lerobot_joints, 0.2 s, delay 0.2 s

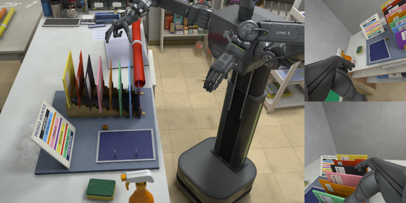R joints 107 71 -85 117 -115 61 -73, 561 -243 293, 45 60 -66, 81 -59 2, 81, tips 13 -11 103, 20 89 104, 5 90 105, -9 34 56, -18 33 50. L joints -11 130 38 121 105 -64 55, 443 221 306, 0 0 -100, -100 0 0, 81, tips 13 10 103, 18 -89 104, 3 -90 105, -11 -90 102, -24 -88 86. Torso joints 804. Base. Camera 1166 801 990, -45 -60 -66, -80 59 1
{"right_j1.pos": 106.8, "right_j2.pos": 70.7, "right_j3.pos": -85.0, "right_j4.pos": 117.5, "right_j5.pos": -114.6, "right_j6.pos": 60.9, "right_j7.pos": -73.1, "right_grip.pos": 100, "right_thumb_x.pos": 12.7, "right_thumb_y.pos": -10.6, "right_thumb_z.pos": 103.2, "right_index_x.pos": 19.9, "right_index_y.pos": 88.9, "right_index_z.pos": 104.3, "right_middle_x.pos": 5.3, "right_middle_y.pos": 89.6, "right_middle_z.pos": 105.3, "right_ring_x.pos": -8.6, "right_ring_y.pos": 33.8, "right_ring_z.pos": 55.9, "right_little_x.pos": -17.9, "right_little_y.pos": 32.7, "right_little_z.pos": 50.3, "left_j1.pos": -10.6, "left_j2.pos": 129.6, "left_j3.pos": 38.3, "left_j4.pos": 121.0, "left_j5.pos": 105.2, "left_j6.pos": -63.8, "left_j7.pos": 55.1, "left_grip.pos": 100, "left_thumb_x.pos": 12.6, "left_thumb_y.pos": 10.3, "left_thumb_z.pos": 103.3, "left_index_x.pos": 17.8, "left_index_y.pos": -89.0, "left_index_z.pos": 104.3, "left_middle_x.pos": 3.4, "left_middle_y.pos": -89.5, "left_middle_z.pos": 105.2, "left_ring_x.pos": -10.6, "left_ring_y.pos": -90.1, "left_ring_z.pos": 102.1, "left_little_x.pos": -23.7, "left_little_y.pos": -87.9, "left_little_z.pos": 85.7, "t1.pos": 803.9, "forward.pos": 0.0, "left.pos": 0.0, "turn_left.pos": 0.0}

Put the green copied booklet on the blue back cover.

{"right_j1.pos": 107.3, "right_j2.pos": 70.4, "right_j3.pos": -85.5, "right_j4.pos": 117.7, "right_j5.pos": -116.6, "right_j6.pos": 61.9, "right_j7.pos": -73.8, "right_grip.pos": 100, "right_thumb_x.pos": 12.5, "right_thumb_y.pos": -10.3, "right_thumb_z.pos": 103.3, "right_index_x.pos": 19.9, "right_index_y.pos": 88.9, "right_index_z.pos": 104.3, "right_middle_x.pos": 4.8, "right_middle_y.pos": 89.6, "right_middle_z.pos": 105.3, "right_ring_x.pos": -8.7, "right_ring_y.pos": 34.1, "right_ring_z.pos": 56.1, "right_little_x.pos": -17.3, "right_little_y.pos": 32.7, "right_little_z.pos": 50.7, "left_j1.pos": -10.6, "left_j2.pos": 129.6, "left_j3.pos": 38.3, "left_j4.pos": 121.0, "left_j5.pos": 105.2, "left_j6.pos": -63.8, "left_j7.pos": 55.1, "left_grip.pos": 100, "left_thumb_x.pos": 12.6, "left_thumb_y.pos": 10.3, "left_thumb_z.pos": 103.3, "left_index_x.pos": 17.8, "left_index_y.pos": -89.0, "left_index_z.pos": 104.3, "left_middle_x.pos": 3.4, "left_middle_y.pos": -89.5, "left_middle_z.pos": 105.2, "left_ring_x.pos": -10.6, "left_ring_y.pos": -90.1, "left_ring_z.pos": 102.1, "left_little_x.pos": -23.7, "left_little_y.pos": -87.9, "left_little_z.pos": 85.7, "t1.pos": 803.9, "forward.pos": 0.0, "left.pos": 0.0, "turn_left.pos": 0.0}
